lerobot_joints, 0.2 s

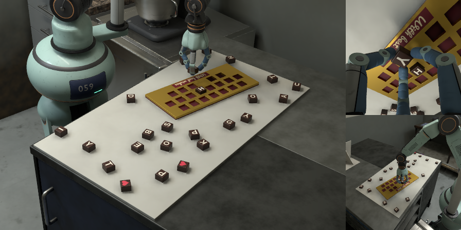R joints -39 25 111 -3 41 23, 356 290 995, -1 1 -100, 95 31 -1, 30, tips 0 -23 146, 20 11 146, -21 12 146. Torso joints 322. Base. Camera 1744 -714 1962, -69 46 -56, 54 84 3
{"j1.pos": -38.9, "j2.pos": 24.9, "j3.pos": 111.1, "j4.pos": -2.7, "j5.pos": 41.2, "j6.pos": 23.0, "grip.pos": 21, "thumb_x.pos": 0.0, "thumb_y.pos": -22.8, "thumb_z.pos": 146.5, "index_x.pos": 19.6, "index_y.pos": 11.0, "index_z.pos": 146.3, "middle_x.pos": -20.9, "middle_y.pos": 12.1, "middle_z.pos": 146.2, "t1.pos": 321.9, "forward.pos": 0.0, "left.pos": 0.0, "turn_left.pos": 0.0}

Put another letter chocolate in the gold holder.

{"j1.pos": -35.0, "j2.pos": 27.3, "j3.pos": 109.8, "j4.pos": -2.5, "j5.pos": 40.0, "j6.pos": 27.1, "grip.pos": 11, "thumb_x.pos": 0.0, "thumb_y.pos": -19.0, "thumb_z.pos": 145.3, "index_x.pos": 14.6, "index_y.pos": 9.0, "index_z.pos": 144.3, "middle_x.pos": -15.9, "middle_y.pos": 9.1, "middle_z.pos": 144.2, "t1.pos": 321.9, "forward.pos": 0.0, "left.pos": -0.1, "turn_left.pos": 0.0}
